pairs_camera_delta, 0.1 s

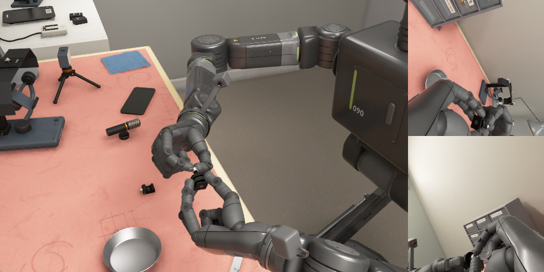R -15 59 601, 36 67 -65, -80 -14 -59, 0, tips 17 36 105, 19 55 108, 6 44 66, -10 41 59, -22 41 53. L -6 74 586, -33 -72 61, 84 -52 -15, 14, tips 13 -30 124, 24 -58 125, 6 -60 125, -10 -43 56, -22 -42 51. Camera 616, 0 -81 -58

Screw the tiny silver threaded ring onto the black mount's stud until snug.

R: position x=+0 y=+1 z=+1 rotation rx=+6.1 ry=+10.9 rz=-10.0 thumb thumb_x=+1 thumb_y=+3 thumb_z=-1 index index_x=+1 index_y=-3 index_z=-2 middle middle_x=+0 middle_y=+0 middle_z=+0 ring ring_x=+0 ring_y=+0 ring_z=+0 little little_x=+1 little_y=+0 little_z=+0 | L: position x=-1 y=-1 z=+1 rotation rx=-0.1 ry=+0.0 rz=+0.0 grip=-14 thumb thumb_x=+4 thumb_y=-23 thumb_z=-8 index index_x=-3 index_y=+15 index_z=-6 middle middle_x=+0 middle_y=+10 middle_z=-5 ring ring_x=-1 ring_y=+1 ring_z=+0 little little_x=+0 little_y=+0 little_z=+0
